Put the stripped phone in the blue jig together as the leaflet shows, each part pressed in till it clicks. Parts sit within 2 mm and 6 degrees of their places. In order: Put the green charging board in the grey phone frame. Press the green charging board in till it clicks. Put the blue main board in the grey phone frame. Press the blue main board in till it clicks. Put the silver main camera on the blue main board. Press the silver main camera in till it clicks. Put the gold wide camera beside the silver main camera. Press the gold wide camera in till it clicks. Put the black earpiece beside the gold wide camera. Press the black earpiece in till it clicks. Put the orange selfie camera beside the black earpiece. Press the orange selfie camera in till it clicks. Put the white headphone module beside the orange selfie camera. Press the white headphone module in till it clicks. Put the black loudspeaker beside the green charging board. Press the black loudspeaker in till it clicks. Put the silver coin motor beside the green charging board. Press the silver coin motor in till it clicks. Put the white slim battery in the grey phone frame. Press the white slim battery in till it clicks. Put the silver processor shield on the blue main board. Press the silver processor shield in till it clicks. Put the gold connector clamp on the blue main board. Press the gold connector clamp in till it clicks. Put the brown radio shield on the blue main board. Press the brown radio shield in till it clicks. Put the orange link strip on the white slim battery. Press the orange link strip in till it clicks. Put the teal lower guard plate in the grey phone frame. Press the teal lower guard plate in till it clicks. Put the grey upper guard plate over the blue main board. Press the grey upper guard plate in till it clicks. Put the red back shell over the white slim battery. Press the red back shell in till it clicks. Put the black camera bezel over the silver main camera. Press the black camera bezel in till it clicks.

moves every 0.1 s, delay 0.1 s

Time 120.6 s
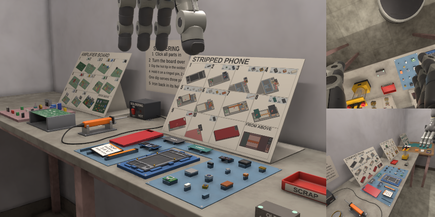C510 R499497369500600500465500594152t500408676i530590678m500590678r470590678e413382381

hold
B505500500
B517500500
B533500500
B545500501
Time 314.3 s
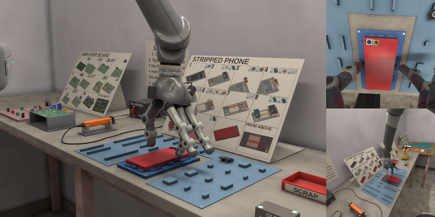C510 R500564467493600496568501426084t500446676i530622659m500553678r470625657e450413459

R510498473498499491500i500502498m500496500r500499501
R507500482499499493500i500503497m500498500r500500499
R504505492t500503500i500502498m500495500r500499501
R501509498t500501500i500505496m500500499r500501499
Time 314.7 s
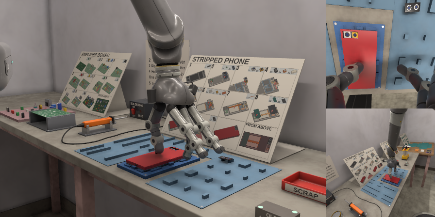C510 R505563456507600493568490427074t500450676i530621660m500548678r470624658e449410457

R500513500m500501500
R500517500t500499500i500504496m500502500
R501516499
R501515499497501498500t500498502
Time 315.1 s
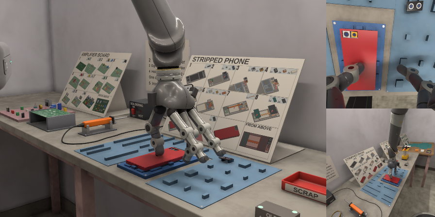C510 R505565456505600495568493427072t500452674i530624657m500547678r470625657e452411456

Rt500497503
R500514500
R500512500t500503497m500496495
R500502500t500509490m500488483
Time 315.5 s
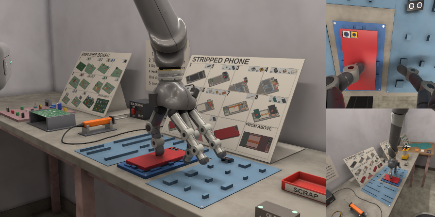C510 R505565456504600496568495427072t500452675i530625657m500547678r470625657e454411454

R502492500t500512484m500488483
R509488503497499498500t500512486m500489488
R519492506499498499500t500508491m500497496
R530499508500497501500m500497499
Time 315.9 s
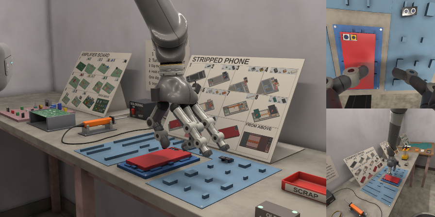C510 R508562457506600494568491428045t500464660i530625657m500533661r470625657e450410456

R537501511501496502500t500502499m500497500
R540502512502495502500t500499503m500498499
R542503512503495502500t500494507i500496503m500494498r500496503
R541506512503496503500t500501501i500500501m500499500r500500501
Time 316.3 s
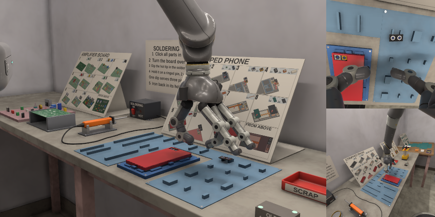C510 R524563462503600495573495432039t500467658i530625657m500530660r470625657e458417456

R538509511503496502500
R528513508503497501500
R517514505502498500500r500501499
R508509503501499500500
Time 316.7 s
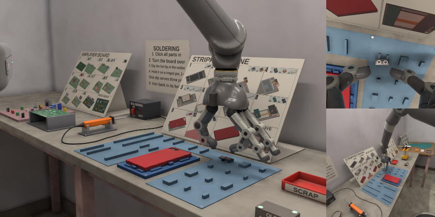C510 R538567466500600499577499436037t500468659i530624657m500529660r470624657e469427454

hold
hold
R500500499
Rm500499500
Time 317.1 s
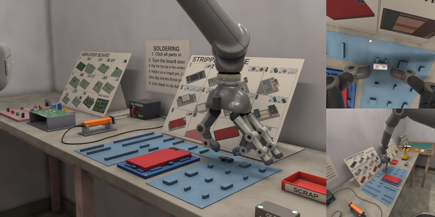C510 R540569467500600500577500436037t500468658i530625657m500529660r470624657e472430454

R500505500t500501499i500497503m500498499r500497503
R500509500t500502500i500501500m500499500r500501500
R500509500t500502499i500498502m500498499r500498502
R500506500i500498502r500496503
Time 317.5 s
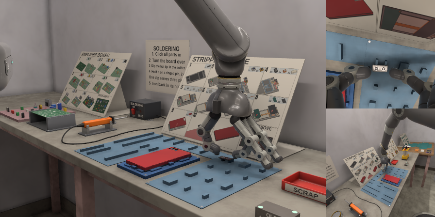C510 R540571467500600500577500436035t500469658i530624657m500528660r470624657e472431454

Ri500500499r500499500
Rt500500501m500500501r500502498
Rt500503501i500503497m500497501r500504497
Rt500505501m500496501
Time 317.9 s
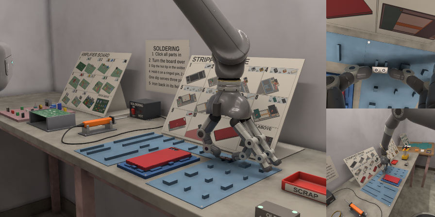C510 R540573467500600500577500436033t500470658i530620661m500527660r470623658e473432454

Rt500505500m500495500
Rt500504500m500495500
Rt500499500m500499500
Rt500500499i500502498m500498499r500498502
R500501500i500501499r500496503
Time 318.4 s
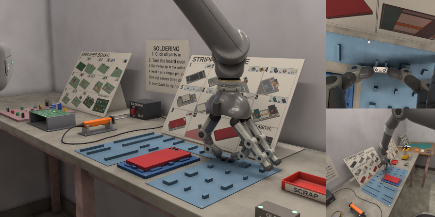C510 R540572467500600500577500436026t500474659i530621660m500523661r470625657e473432454

Rt500501499i500499500m500497499r500496503
Rr500497503
Ri500501499r500495504
hold
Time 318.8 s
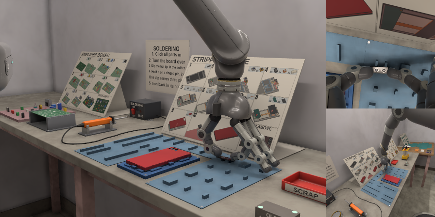C510 R540573467500600500577500436026t500473658i530616665m500523660r470621660e473432454

R500500500r500497502
R500496500r500498501
R498492501e494494502
R488489504500501500500e487489506
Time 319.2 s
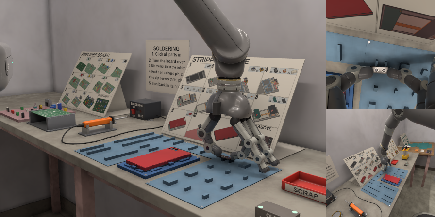C510 R540571467500600500577500436026t500473658i530616664m500523660r470616664e473432454

R476488509500503500500
R464490514500505500500
R456493517500505500500
R452497519500505500500
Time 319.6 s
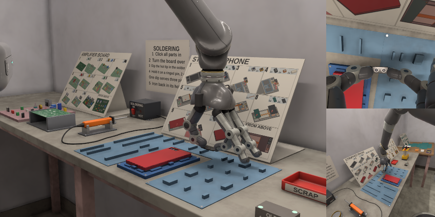C510 R528567471500600500574500432026t500473658i530616664m500523660r470615664e465425457

R453501519499506500500
R460505515499505501500
R471508511500503501500
R485506506
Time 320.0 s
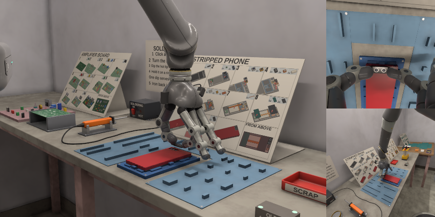C510 R509568479500600500568500427026t500473658i530616664m500522660r470615664e452420463

hold
hold
hold
R500501499500501500500
R500503499
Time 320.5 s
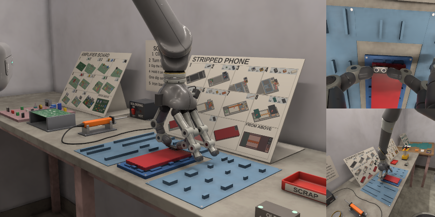C510 R507569480500600500568500427026t500473658i530616664m500522660r470615664e451420464

R500502500500501500500
R500501500i500503498m500498499
Rt500501500i500501499m500499500
Rt500499500i500499500m500501500
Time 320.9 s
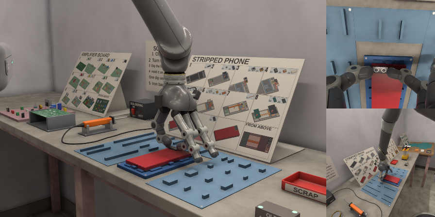C510 R507570480500600500567500425026t500473658i530616664m500523660r470615664e451420464

Rt500497500i500499501m500502500
Rt500496500i500498502m500504500
Rt500498500i500503498m500504500r500504497
Ri500506495r500506495
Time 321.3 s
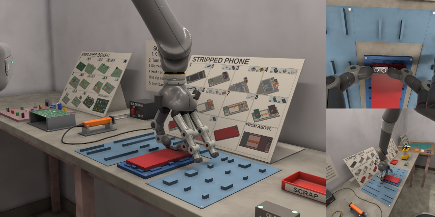C510 R507570480500600500567500425030t500471658i530617664m500524660r470615664e451420464

Ri500507494r500507495
R500499500i500506495r500506496
R500495500
R501492499i500503497r500501499
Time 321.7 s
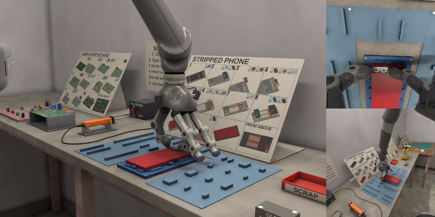C510 R507570480500600500567500425033t500470658i530621660m500527661r470622659e451420464

R507494493497500497500r500501499
R512498487494500495500
R511500488494500495500r500503497
R508500493496500496500
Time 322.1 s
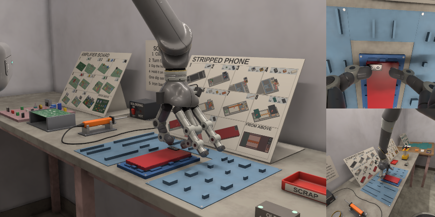C510 R509568477504600495567494426033t500470658i530624657m500527661r470623659e448420466

R504504496
R501509498
R499512500
R500512499
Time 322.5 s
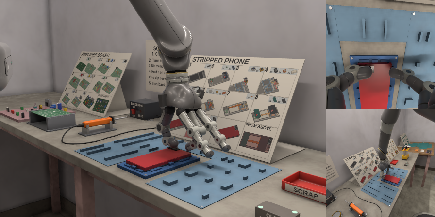C510 R512569475507599492566490426032t500471657i530624657m500527661r470622659e448422468

R500512499
Rt500497504
Rt500496505
Rt500496506
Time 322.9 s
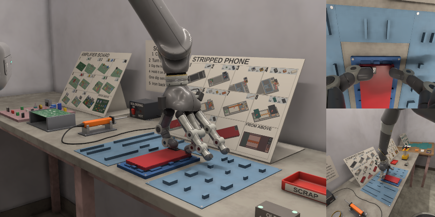C510 R511570475506600493567491426030t500474654i530624657m500527661r470622659e449423468

R501507497t500495507
R501498497t500494508
R501487498t500489507m500504499
R499477498499500500500t500482509m500513507
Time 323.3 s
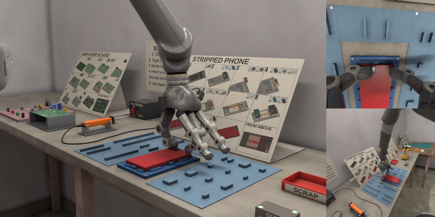C510 R511570475506600494566491426031t500473656i530624657m500527661r470622659e449422467

R497467497501500501500t500482512m500520517
R496458495502500502500t500476514m500520515
R493452492503500503500t500476510m500524509
R488451488503500503500t500474505m500527503
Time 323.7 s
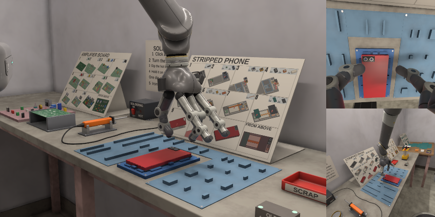C510 R510556473505600495566493426072t500451671i530624657m500547675r470622659e444412462

R483456483502500504500t500474501m500530501
R481473481502500503500t500472499m500526501
R482491483501500502500t500480499m500519500
R489499490500500502500
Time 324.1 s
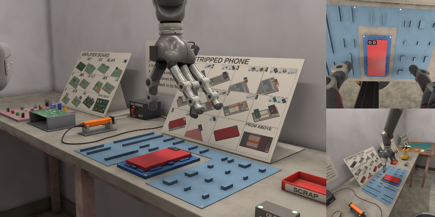C510 R503538467502600500567499426138t500419677i530624657m500580678r470622659e437397449

R496500497t500496500
Rm500501500
hold
hold
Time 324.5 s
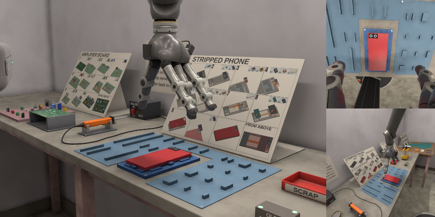C510 R500538464500600500567500426152t500408676i530624657m500590678r470622659e436395447

hold
hold
hold
hold
